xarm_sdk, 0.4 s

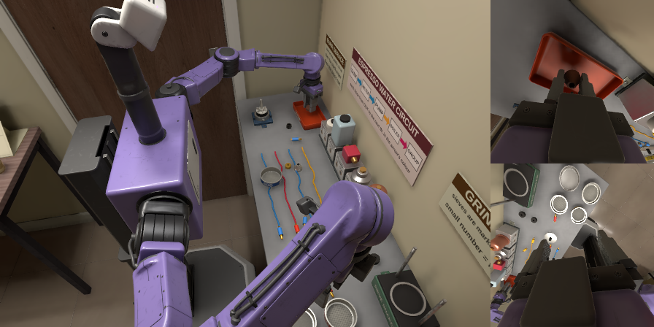R 399 -381 322, 0 0 -100, -77 -64 0, 94. L 589 472 45, 0 0 -100, 41 -91 0, 31. Base. Camera 259 -596 888, 1 68 -73, 99 -11 -9
right.set_servo_cartesian([398.8, -380.8, 322.2, 179.9, 0.0, -50.0])
right.set_gripper_position(850)
left.set_servo_cartesian([588.8, 472.0, 45.4, -179.9, -0.2, 24.3])
left.set_gripper_position(278)
base.move(0.0, 0.0, 0.0)

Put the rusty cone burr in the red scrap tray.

right.set_servo_cartesian([399.1, -380.9, 322.0, 179.9, 0.0, -50.0])
left.set_servo_cartesian([588.7, 472.2, 16.4, -179.8, -0.3, 24.3])
left.set_gripper_position(0)
